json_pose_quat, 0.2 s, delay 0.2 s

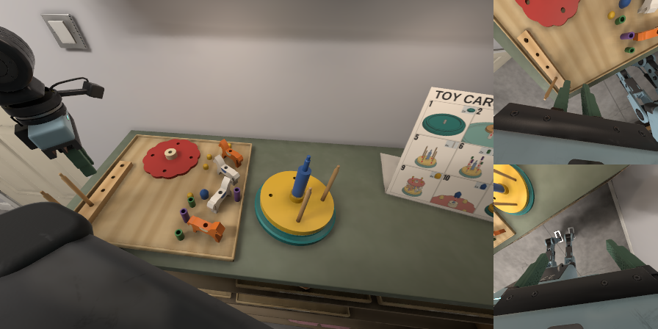R 300 -246 364, 0 0 -100, 0 -100 0, 110. L 311 450 190, 0 0 -100, -49 -87 0, 22. Base. Head 23 46. Camera 176 31 490, 64 27 -72, 39 -92 0
{"right": {"position": [0.300, -0.246, 0.364], "rotation": [0.001, -1.000, 0.000, 0.000], "gripper": 0.110}, "left": {"position": [0.311, 0.450, 0.190], "rotation": [0.001, 0.968, -0.253, 0.001], "gripper": 0.022}, "base": [0.000, 0.000, 0.000], "head": [0.400, 0.801]}

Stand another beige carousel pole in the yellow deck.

{"right": {"rotation": [0.000, -1.000, 0.000, 0.000]}, "left": {"position": [0.288, 0.526, 0.184], "rotation": [-0.001, 0.968, -0.252, 0.000]}}
